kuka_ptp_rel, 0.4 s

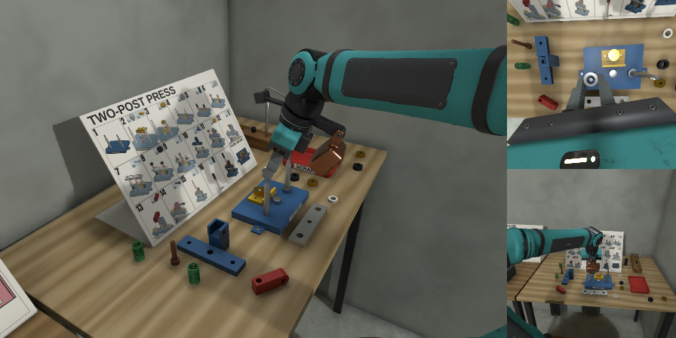R joints 48 -25 126 15 64 132, 364 -263 142, 34 -3 -94, -10 -100 0, 24. Camera 245 383 530, 20 -84 -51, -97 -24 1

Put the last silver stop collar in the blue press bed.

PTP_REL {A1 0.06, A2 0.77, A3 3.44, A4 0.64, A5 -4.04, A6 -1.35}
GRIP(0.7)
